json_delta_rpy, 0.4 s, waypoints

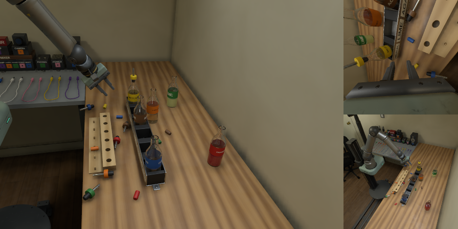R 546 190 134, 52 19 -83, -78 -28 -56, 32. Base. Camera 516 -839 655, 27 80 -53, 96 -27 9

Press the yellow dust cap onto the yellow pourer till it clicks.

{"arm": {"position": {"x": -14.3, "y": 26.5, "z": -19.3}, "rotation": {"roll": 3.4, "pitch": 17.7, "yaw": -13.9}}, "base": {"forward": 0.0, "left": 0.2, "turn_left": 0.0}}
